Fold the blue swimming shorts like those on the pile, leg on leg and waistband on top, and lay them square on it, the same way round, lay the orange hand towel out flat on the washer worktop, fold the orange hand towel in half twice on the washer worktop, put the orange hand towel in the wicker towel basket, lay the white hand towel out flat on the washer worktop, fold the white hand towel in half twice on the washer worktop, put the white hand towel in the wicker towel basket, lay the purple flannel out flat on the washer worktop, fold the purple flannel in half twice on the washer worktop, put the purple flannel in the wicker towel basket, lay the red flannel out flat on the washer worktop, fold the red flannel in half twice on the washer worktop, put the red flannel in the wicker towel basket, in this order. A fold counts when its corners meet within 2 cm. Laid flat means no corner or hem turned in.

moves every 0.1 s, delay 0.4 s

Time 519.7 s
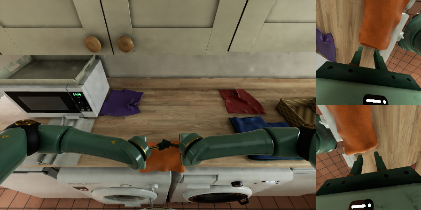C546 R524638314500588548498452588034e594575289 L479640312499588548502548412034e410576291 E500546

R500520479515499500500 L500520481515500500500
R500522480513500500500 L500522482512500500500e511521483
R500523482511500500500 L500524484510500500500e512518485
R499522486508499501500 L500523487508500500500e511516486
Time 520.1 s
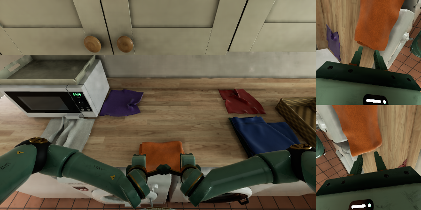C546 R524646305499574567498433574034e593587280 L479648304498574567502568426034e412588283 E500546

R500519490506499501500 L500519489506500501500e509513487
R500514493505500500500 L500515492504500501500e507509490
R500510495 L500510494503500500500e505505494
R500505497501500500500 Le502502498
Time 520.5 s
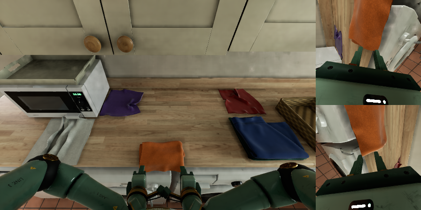C546 R524656297498562578499422562034e589595273 L479657297498562578502578438034e417596276 E500546

hold
L500500500
hold
hold
